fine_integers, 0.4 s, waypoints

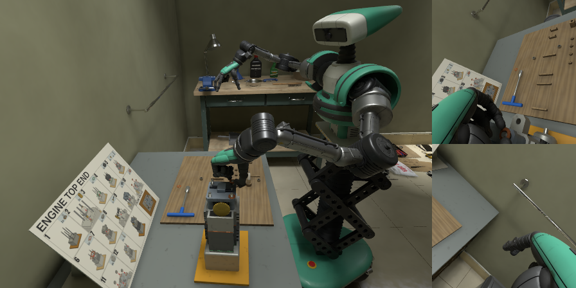R 507 -245 321, 0 1 -100, 98 17 1, 96, tips 15 -13 123, 23 104 125, 6 106 125, -10 40 66, -22 39 59. L 500 493 243, 4 -1 -100, -66 75 -3, 6, tips 18 -32 106, 19 -60 108, 6 -45 65, -10 -42 58, -22 -41 53. Base. Camera 504 1062 646, 5 -89 -44, -100 -4 -4
50745,-24521,32102,-20149,-24023,-199,9600,1503,-1261,12286,2343,10445,12475,587,10617,12511,-957,4012,6610,-2170,3933,5934,50017,49345,24259,-11032,29033,-339,552,1755,-3187,10588,1856,-6007,10778,649,-4471,6513,-958,-4235,5847,-2150,-4128,5313,0,0,0

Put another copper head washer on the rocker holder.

50751,-24539,32094,-20148,-24019,-195,9600,1511,-1219,12309,2347,10582,12459,591,10619,12507,-964,4023,6604,-2081,3920,5865,49932,49270,23863,-11030,29034,-340,263,1827,-3291,10586,1881,-5800,10696,649,-4471,6613,-980,-4250,5828,-2077,-4130,5310,21,-1,-3
